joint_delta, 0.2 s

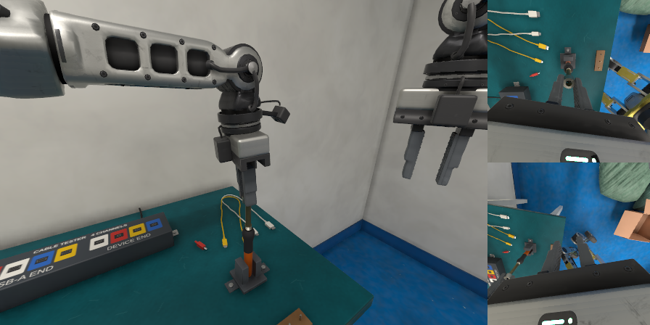R joints 146 46 -123 89 -54 102 -109, 417 -275 267, 0 0 -100, -57 -82 0, 30. L joints 130 8 -114 73 -46 82 165, 463 -7 204, 3 -9 -100, -95 -32 0, 20. Torso joints 233. Base. Camera 133 0 387, 94 0 -34, 0 -100 0

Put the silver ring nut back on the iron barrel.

L497504498509497489503480
